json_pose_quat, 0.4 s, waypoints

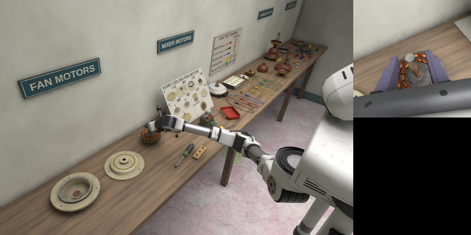R 989 -146 112, 79 -21 -57, -25 -97 0, 44. Base. Camera 235 627 919, 49 -66 -57, -78 -62 5
{"arm": {"position": [0.989, -0.146, 0.112], "rotation": [0.059, 0.880, -0.113, 0.458], "gripper": 0.044}, "base": [0.000, 0.000, 0.000]}

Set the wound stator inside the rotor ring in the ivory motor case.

{"arm": {"gripper": 0.000}}
